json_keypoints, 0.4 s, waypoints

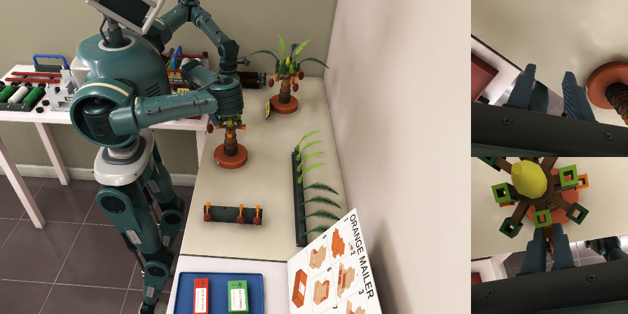R 287 104 1035, 33 1 -94, 1 -100 0, 10. L 318 294 1011, 0 0 -100, 45 -89 0, 35. Base. Camera 429 -978 1823, -5 75 -66, 100 7 0
{"right": {"points": [247.2, 103.1, 1147.9, 286.5, 118.9, 1034.6, 286.9, 88.9, 1034.6]}, "left": {"points": [317.5, 293.9, 1130.9, 330.0, 269.9, 1010.9, 305.3, 318.8, 1011.0]}, "base": [0.0, 0.0, 0.000]}

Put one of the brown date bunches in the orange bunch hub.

{"right": {"points": [248.1, 102.3, 1147.2, 286.5, 126.6, 1033.8, 287.2, 81.2, 1033.4]}, "left": {"points": [317.1, 294.1, 1130.9, 330.4, 270.0, 1010.9, 305.8, 319.0, 1010.9]}, "base": [0.0, -0.1, 0.000]}
